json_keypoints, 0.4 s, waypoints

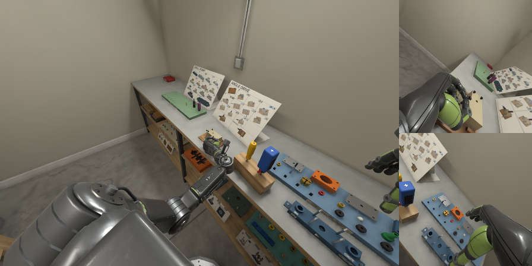R 457 -193 314, 0 0 -100, 100 0 0, 96, tips 15 -12 123, 21 106 124, 4 106 125, -13 107 122, -28 104 102. L 618 327 63, 92 32 -22, 32 -95 -1, 0, tips 18 -38 106, 20 -51 108, 7 -44 65, -10 -42 58, -21 -41 53. Base. Head 36 40. Camera 93 48 598, 62 45 -64, 58 -81 0
{"right": {"points": [457.0, -193.1, 434.1, 398.6, -193.0, 314.2, 514.6, -193.0, 313.9], "thumb": [15.0, -12.0, 123.1], "index": [21.1, 105.7, 124.2], "middle": [4.0, 106.3, 125.3], "ring": [-12.5, 106.7, 121.6], "little": [-28.1, 104.4, 102.2]}, "left": {"points": [507.7, 289.4, 90.0, 621.6, 317.9, 63.1, 615.1, 336.8, 63.2], "thumb": [17.7, -38.0, 106.1], "index": [19.6, -51.2, 107.8], "middle": [6.7, -44.0, 65.4], "ring": [-9.9, -42.0, 58.2], "little": [-21.4, -41.0, 52.5]}, "base": [0.0, 0.0, 0.000], "head": [0.620, 0.697]}

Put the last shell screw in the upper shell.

{"right": {"thumb": [14.9, -12.0, 123.1]}, "left": {"points": [506.9, 288.7, 84.9, 620.8, 316.8, 58.0, 614.3, 336.1, 58.1], "thumb": [18.1, -41.6, 104.1], "index": [19.6, -48.2, 105.8], "middle": [6.6, -44.2, 65.9], "ring": [-10.7, -42.1, 57.5], "little": [-20.9, -40.9, 52.2]}, "base": [0.1, 0.0, 0.000], "head": [0.622, 0.697]}
